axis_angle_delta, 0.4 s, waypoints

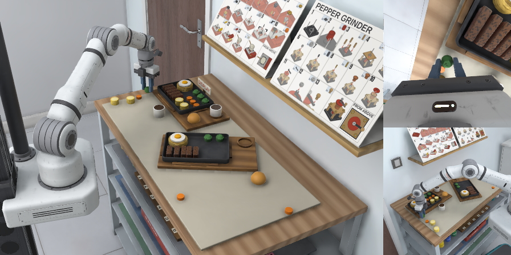R 448 582 903, 0 1 -100, 69 -73 -1, 30. Base. Camera 180 -1333 1968, 20 81 -55, 97 -24 0

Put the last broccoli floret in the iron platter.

position: 3.0 -10.5 3.5; rotation: -0.81 0.52 -0.25 0.2; gripper: 2.6
base: 0.0 0.0 0.0
